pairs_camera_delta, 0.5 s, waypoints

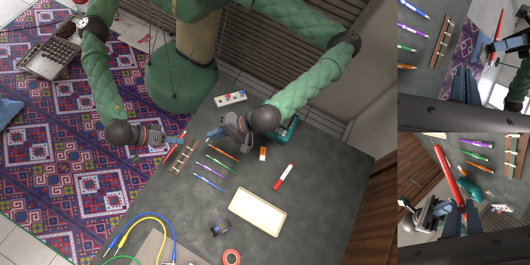R -69 29 1021, 86 13 50, -49 -7 87, 10. L 43 10 1032, -79 25 57, -60 -55 -59, 1. Camera 1102, 8 -44 -90

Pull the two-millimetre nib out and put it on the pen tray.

R: position x=+0 y=+1 z=+0 rotation rx=+0.0 ry=+0.0 rz=-0.1 grip=-10 | L: position x=+113 y=+167 z=-4 rotation rx=-11.4 ry=+25.7 rz=-11.6 grip=-1
